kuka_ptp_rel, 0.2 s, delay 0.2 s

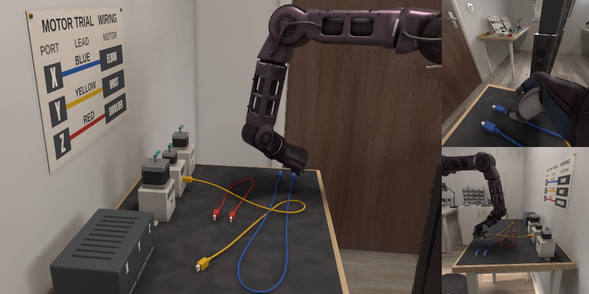R joints -1 97 -81 90 122 -62 -125, -37 -481 60, -62 -21 -75, -30 95 -2, 12, tips 13 22 105, 13 57 105, 5 36 62, -8 34 55, -18 32 50. Torso joints 724. Base. Camera 1001 -164 497, -83 -44 -34, -47 88 1

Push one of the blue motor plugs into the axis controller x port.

PTP_REL {A1 -0.59, A2 -0.66, A3 -1.00, A4 -1.70, A5 1.25, A6 0.04, A7 -1.76}
